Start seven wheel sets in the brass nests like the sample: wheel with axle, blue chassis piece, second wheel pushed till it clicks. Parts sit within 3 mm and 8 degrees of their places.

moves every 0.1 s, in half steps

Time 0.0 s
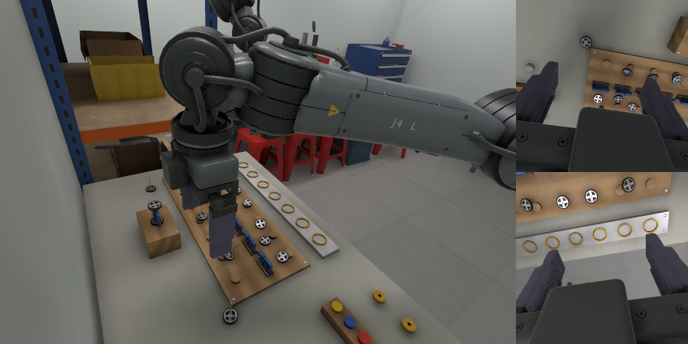C531 R498566416500600500447500585094e493472485 L488567322500600500447500585094e578523321

hold
L500500498500502500500
L504502492500506500500
L508504484500514500500
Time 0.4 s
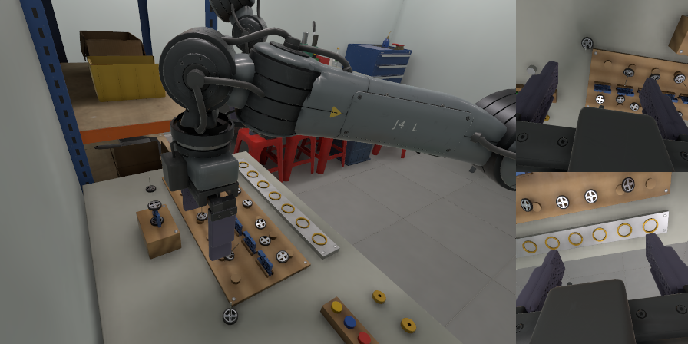C531 R498566416500600500447500585094e493472485 L488567321500600500450500587094e578523321

L511504472498524502500
L515504460498534502500
L521506451496544500500
L524508443494550500500
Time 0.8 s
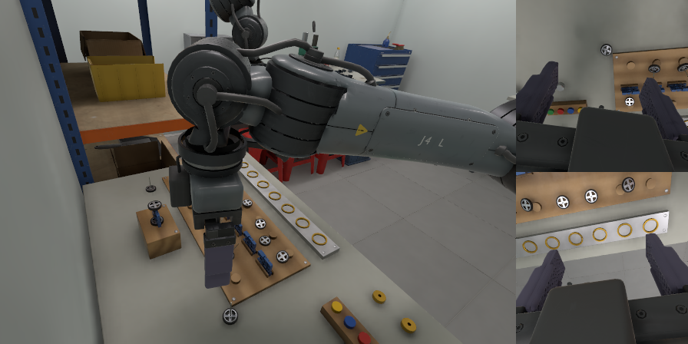C531 R498566416500600500447500585094e493472485 L492569311499600498478502597094e582525319

L530508435494554502500e533510477
L534504431494558500500e535510475
L538504433492562498500
L543502467496568498500
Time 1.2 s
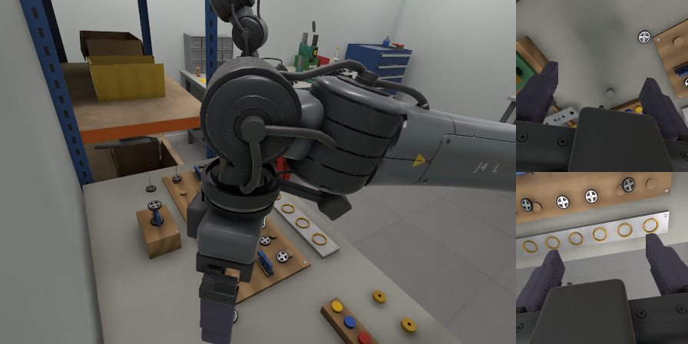C531 R498566416500600500447500585094e493472485 L500569297497600494524507597094e590527314

L550500507502574496500
L555500526506572494500
L553500522506564494500
L548500515504556496500
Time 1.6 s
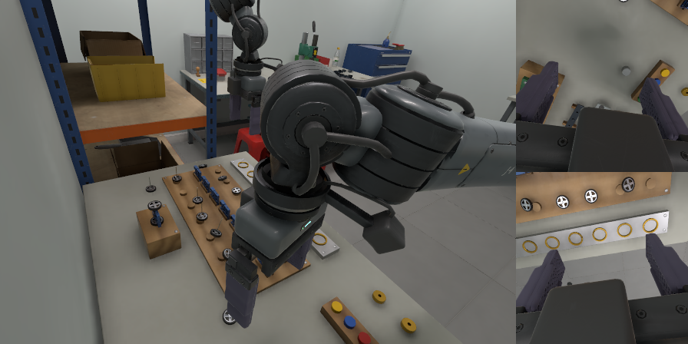C531 R498566416500600500447500585094e493472485 L512569301498600499570502572094e598529323

L542500509502546496500
L532500505500536498500
L520500503500524498500
L510500502
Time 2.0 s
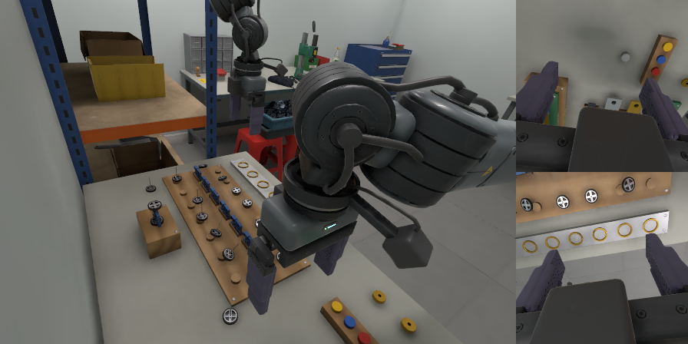C531 R498566416500600500447500585094e493472485 L518569302500600500585500553094e602530328

L504500500500502500500
L500500500
hold
hold
hold
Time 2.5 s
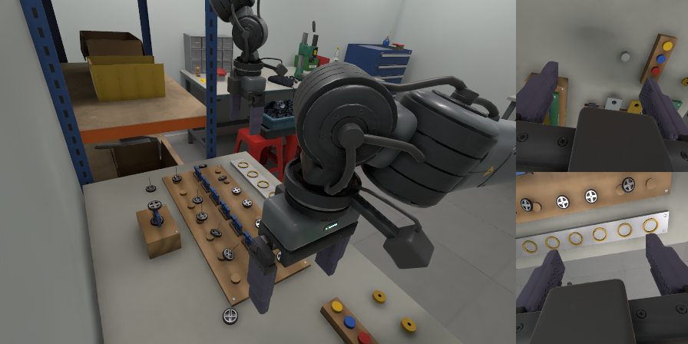C531 R498566416500600500447500585094e493472485 L518569303500600500585500553094e603530328

hold
B493497500
B480491500
B467485500
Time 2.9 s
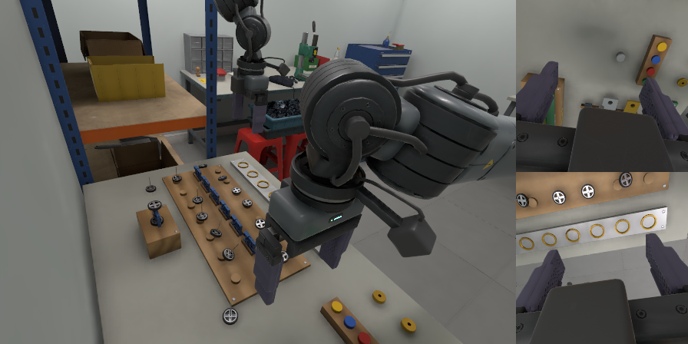C531 R501566421500600500447500585094e496472488 L522569307500600500585500553094e605530331

B457480500
B452478501
B452479501
B458481500
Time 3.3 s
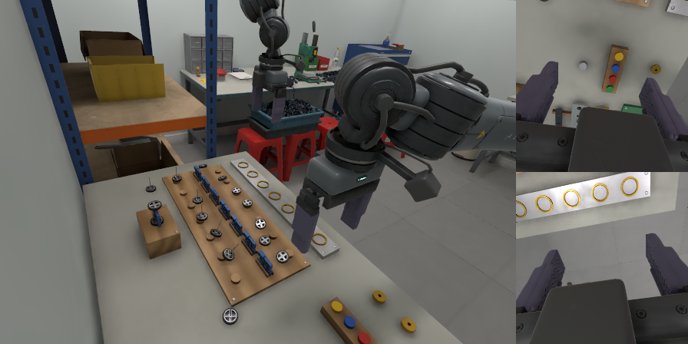C531 R515566440500600500447500585094e508472507 L535570327500600500585500553094e617530350

B469486500
B483492500
hold
hold
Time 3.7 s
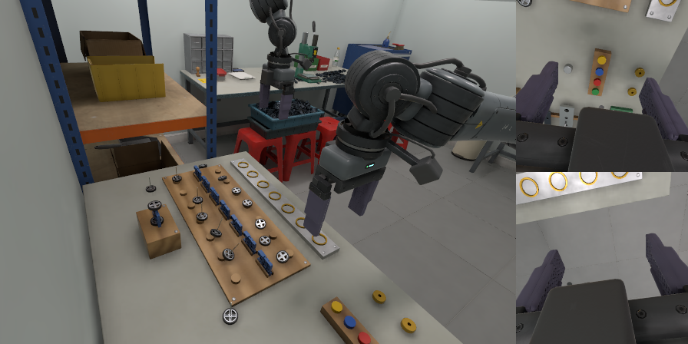C531 R519566446500600500447500585094e514472516 L539569333500600500585500553094e623530358

hold
L502500502
hold
hold
hold
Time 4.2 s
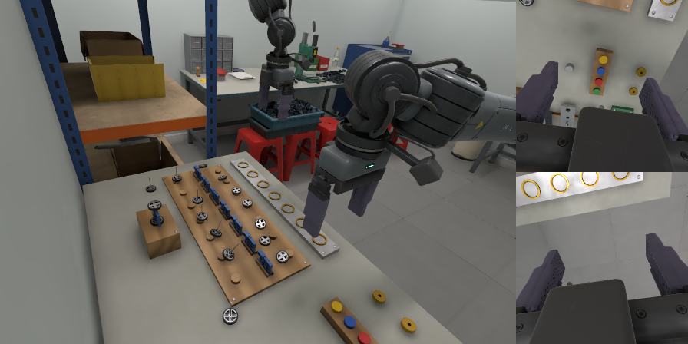C531 R518566446500600500447500585094e513472515 L539569332500600500585500553094e623530358

R500500498
R496502488496500502500
R489504466490502506500
R482504440486502508500
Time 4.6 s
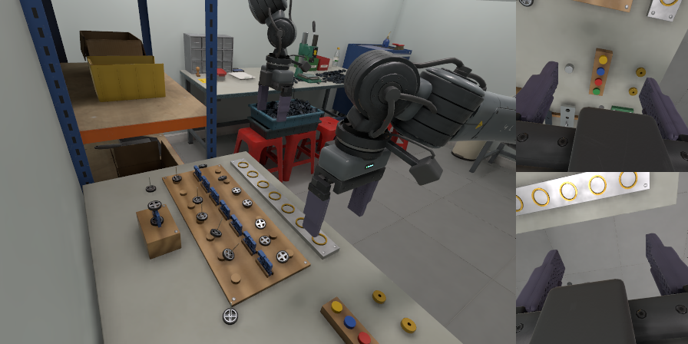C531 R517567441497600495448503585094e513473515 L539569333500600500585500553094e623530358

R474504417480504513500
R467502395474508517500e501546476
R461494381471512519500e507556472
R454486369467516521500e511562466
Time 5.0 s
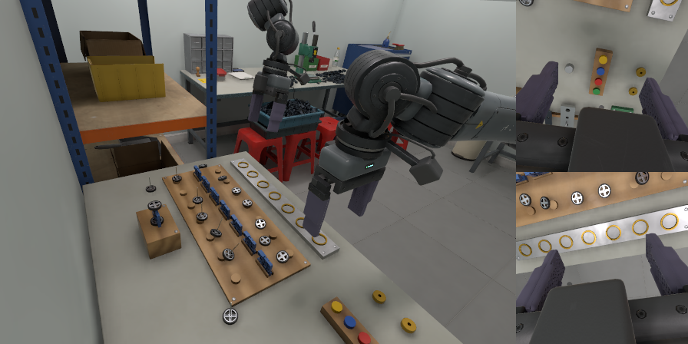C531 R509566416483596476453514587094e513483508 L539569333500600500585500553094e623530358

R446476366467524523500e515570462
R440468372467530523500e523572455
R437460382469538521500e531574451
R435458402472546517500e536574447
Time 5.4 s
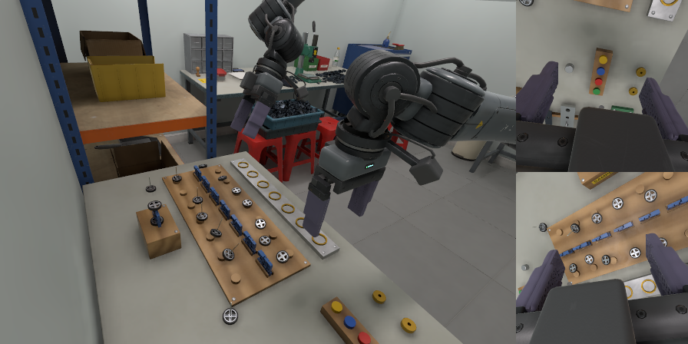C531 R495559389461584462473529592094e518500498 L539569333500600500585500553094e623530358

R438462426476552509500e544572445
R443470452482556503500e550570441
R453482475488560494500e554564438
R470498495494560484500e556556438
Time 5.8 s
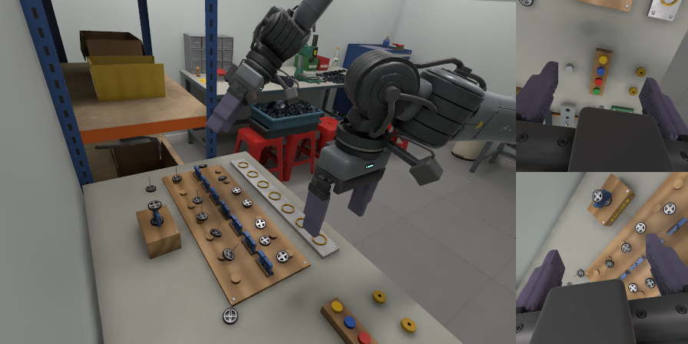C531 R484554380448581473514539591094e530516484 L539569333500600500585500553094e623530358

R486514510497560478500e554546440
R505526522499558470500e556540442
R527536527501552464500
R541538525503546462500
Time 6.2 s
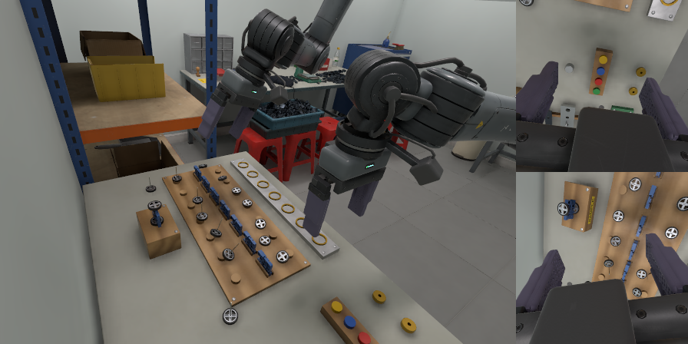C531 R487560384462592493558530575094e544526470 L539569333500600500585500553094e623530358

R551538521503540460500e551520453
R556534516503534460500e545514459
R556528510501528464500e541510465
R552522506501522470500
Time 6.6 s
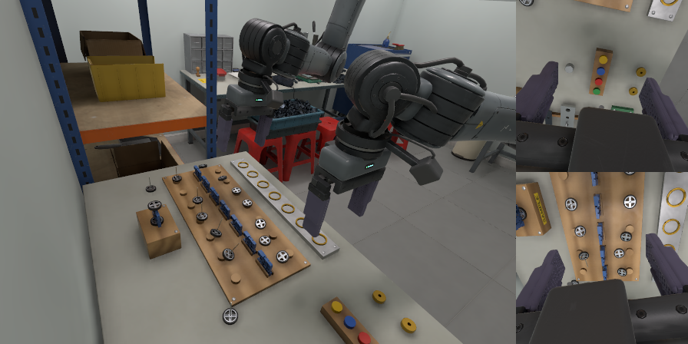C531 R499567387490599500581508558094e555529460 L539569333500600500585500553094e623530358

R542516503501516478500
R528510501500510484500
R514506502
hold
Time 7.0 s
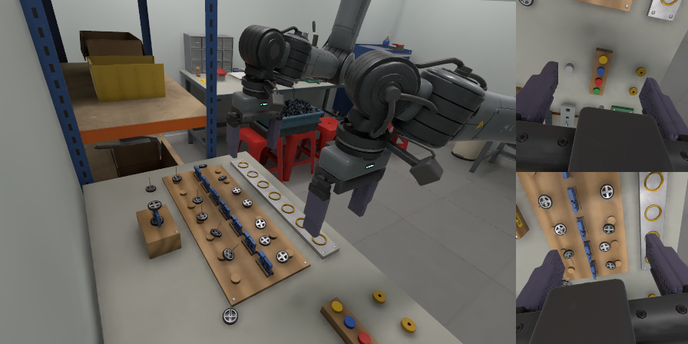C531 R505569388500600500585500553094e560530457 L539569333500600500585500553094e623530358

R500500500500500500500
hold
hold
B500498500
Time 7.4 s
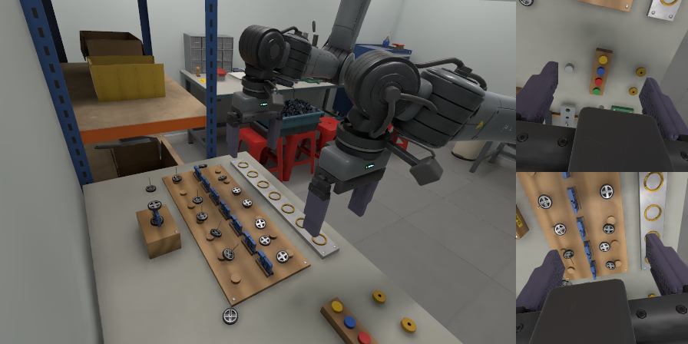C531 R505569388500600500585500553094e560530457 L539569333500600500585500553094e623530358

B501488500
B501472501
R494498506 B500458501
B500449501
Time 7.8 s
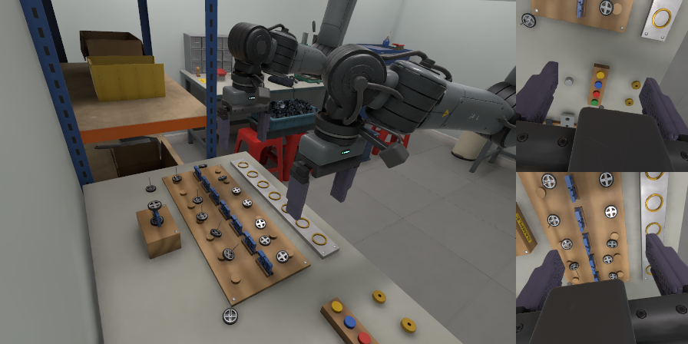C531 R497569399500600500585500553094e554530466 L531569344500600500585500553094e617530367

B500447501
B500451501
B500460501
B500474501
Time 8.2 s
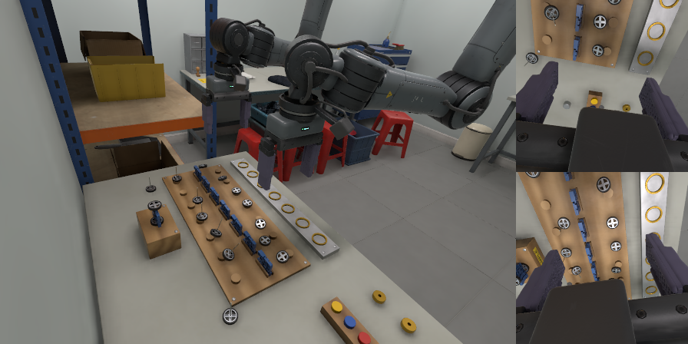C531 R486569417500600500585500553094e542530484 L521569362500600500585500553094e606530386

B500490500
hold
hold
hold
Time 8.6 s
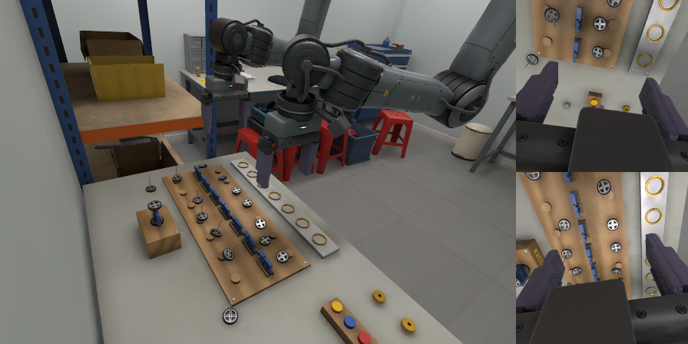C531 R486569417500600500585500553094e541530486 L521569362500600500585500553094e604530388

hold
hold
hold
R500504500 L500504500
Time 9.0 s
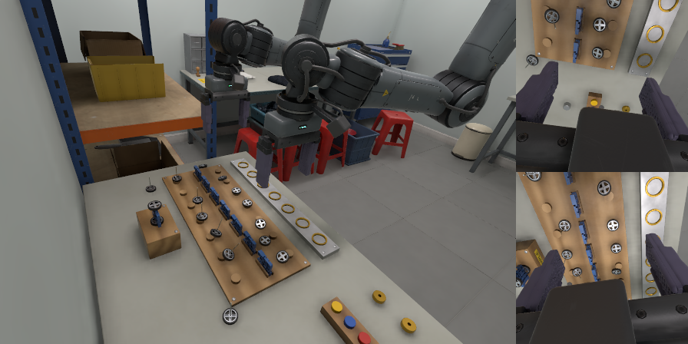C531 R486569417500600500585500553094e541530486 L520569362500600500585500553094e604530388

R500516500e500516500 L500516500e500516500
R500532500e500534500 L500532500e500534500
R500544500e500542500 L502544500e500542500
R500550500e504540500 L500550500e502542498
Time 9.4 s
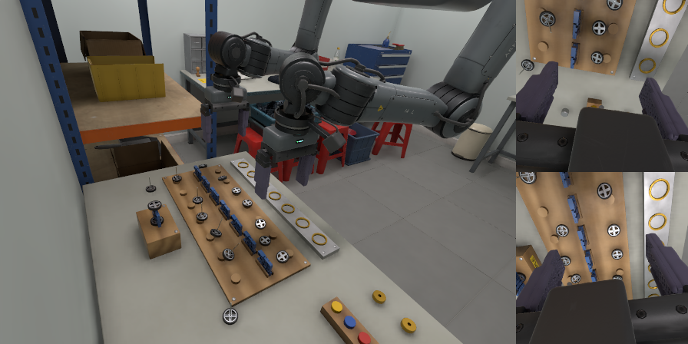C531 R486577417500600500585500553094e541536486 L520577362500600500585500553094e605536388

R500548500e504540500 L500548500e502540498
R500542500e500540500 L500542500e500540498
R500536500e498540500 L500536500e500540500
R500538500e500540500 L500538500e500540500
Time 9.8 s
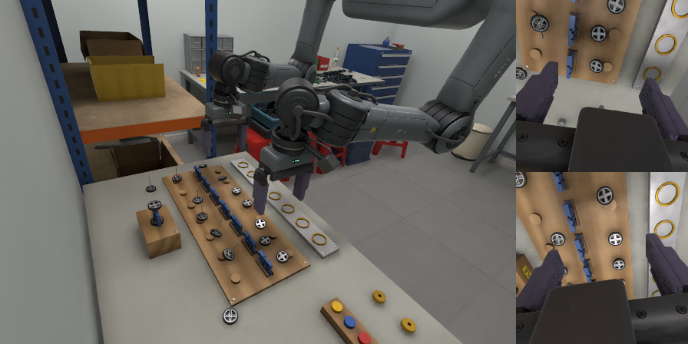C531 R486587417500600500585500553094e542545486 L520587362500600500585500553094e605545387

R500532500e498540500 L500534500e498540502
R500520500e496534500 L500520500e496534504
hold
hold
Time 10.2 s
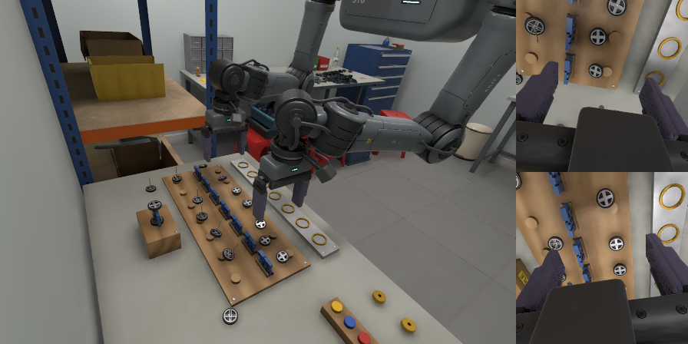C531 R486591417500600500585500553094e541552486 L520590362500600500585500553094e604551388

hold
hold
L500502500
R496498500 L496500502
R484494498 L490496504498500502500
